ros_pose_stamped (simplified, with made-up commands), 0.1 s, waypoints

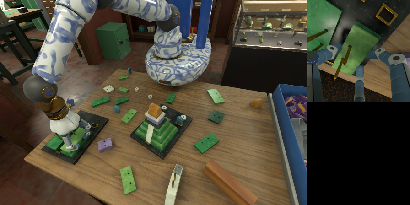R 610 -192 843, 1 -3 -100, -2 100 -4, 49, tips 0 -45 147, 20 16 145, -22 15 145. Base. Camera 777 231 1318, -65 -31 -69, -37 93 -7
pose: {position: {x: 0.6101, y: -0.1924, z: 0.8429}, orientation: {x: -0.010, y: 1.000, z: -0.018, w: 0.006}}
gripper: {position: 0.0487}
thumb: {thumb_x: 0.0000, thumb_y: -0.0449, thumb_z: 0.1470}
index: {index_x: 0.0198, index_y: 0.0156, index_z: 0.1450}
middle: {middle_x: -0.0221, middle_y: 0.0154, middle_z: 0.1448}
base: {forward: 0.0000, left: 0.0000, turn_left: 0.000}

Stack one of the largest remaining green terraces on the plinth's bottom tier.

pose: {position: {x: 0.6102, y: -0.1925, z: 0.8434}, orientation: {x: -0.009, y: 1.000, z: -0.016, w: 0.004}}
gripper: {position: 0.0554}
thumb: {thumb_x: 0.0000, thumb_y: -0.0487, thumb_z: 0.1471}
index: {index_x: 0.0234, index_y: 0.0172, index_z: 0.1450}
middle: {middle_x: -0.0252, middle_y: 0.0166, middle_z: 0.1449}
base: {forward: -0.0001, left: 0.0002, turn_left: 0.000}
